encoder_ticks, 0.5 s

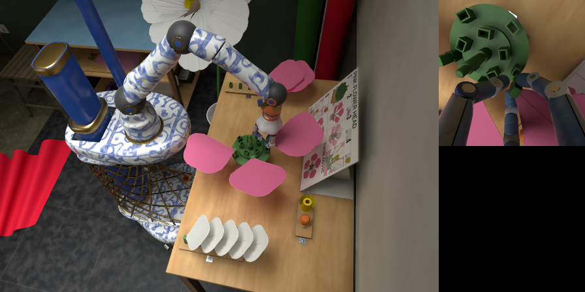R joints -18 40 -24 90 17 60 -11, 548 9 914, -10 -1 -99, 99 -1 -10, 13, tips 0 -12 147, 14 7 148, -13 7 148. Torso joints 524. Base. Camera 635 -702 1933, -21 53 -82, 97 21 -11
1848,2497,1776,3068,2237,2736,1926,13,0,-12,147,14,7,148,-13,7,148,524,0,0,2048

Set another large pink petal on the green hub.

1850,2501,1779,3069,2237,2729,1919,0,0,-13,147,3,6,143,-2,5,143,524,0,0,2048
